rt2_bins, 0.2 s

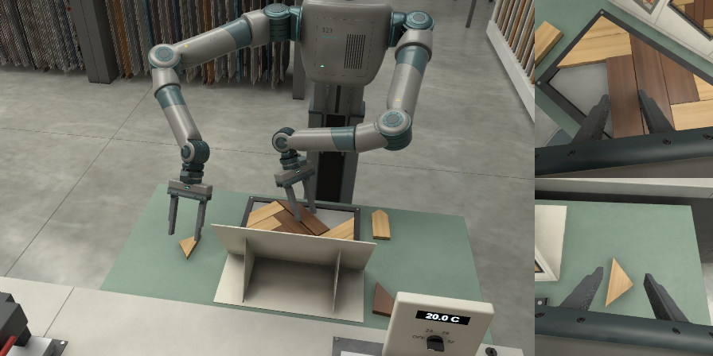R 723 -427 901, 49 -7 -87, -14 -99 0, 77. L 546 -66 884, 33 34 -88, 71 -70 0, 54. Base. Camera 1749 7 1953, -78 -13 -61, -17 99 0

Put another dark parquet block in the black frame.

0 128 128 128 128 128 128 102 128 128 128 128 128 128 118 128 128 128
